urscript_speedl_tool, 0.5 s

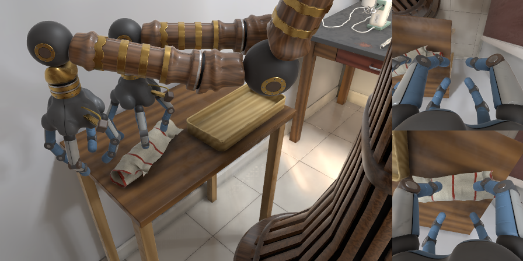R -177 571 757, 0 100 0, -97 0 -26, 104, tips 0 -61 179, 62 0 179, 0 62 179, -61 0 179. L -274 513 580, 0 100 0, 6 0 -100, 60, tips 0 40 179, 39 0 179, 0 -40 179, -40 0 179. Base. Camera 679, -2 61 79, 100 4 0

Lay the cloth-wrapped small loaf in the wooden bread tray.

speedl(in_tool([-0.011, 0.011, 0.013, 0.14, 0.14, 0.00]), a=5) # right
rq_move(115) # right
set_thumb([0.000, -0.004, 0.000]) # right
set_index([0.004, 0.000, 0.001]) # right
set_middle([0.000, 0.004, 0.000]) # right
set_ring([-0.004, 0.000, 0.001]) # right
speedl(in_tool([0.000, 0.000, 0.000, 0.00, 0.00, 0.00]), a=5) # left
rq_move(176) # left
set_thumb([0.000, 0.000, 0.000]) # left
set_index([0.000, 0.000, 0.000]) # left
set_middle([0.000, 0.000, 0.000]) # left
set_ring([0.000, 0.000, 0.000]) # left
set_base([0.000, 0.000, 0.000])
